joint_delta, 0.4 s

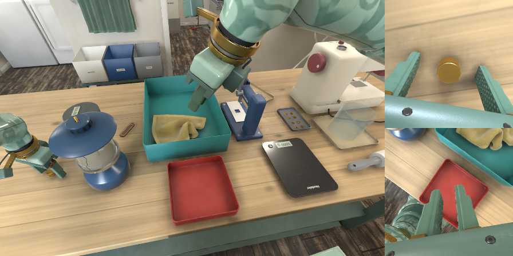R joints 103 42 -72 124 -120 107 7, 401 -101 333, 28 27 -92, 69 -73 0, 18. L joints 80 43 -99 63 112 -81 17, 548 364 15, 0 0 -100, 46 89 0, 72. Torso joints 394. Base. Head -14 46. Camera 126 -20 552, 67 -17 -72, -25 -97 0

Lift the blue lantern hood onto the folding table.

L565536509568539417552500 B500500500
